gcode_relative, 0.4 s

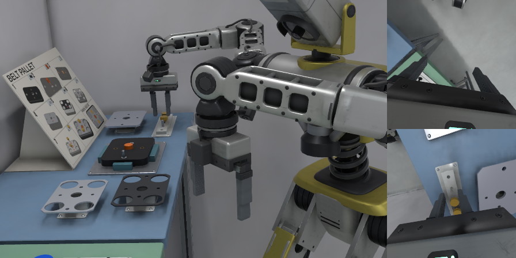R 102 -586 913, 0 1 -100, 76 -65 -1, 30. L 437 128 982, 0 0 -100, 0 100 0, 110. Base. Camera 919 752 1373, -54 -78 -32, -81 59 -5

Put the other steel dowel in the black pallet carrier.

T1 G91 G1 X1.2 Y-0.3 Z-0.1 A-0.3 B-0.3 C0.0 S30.3
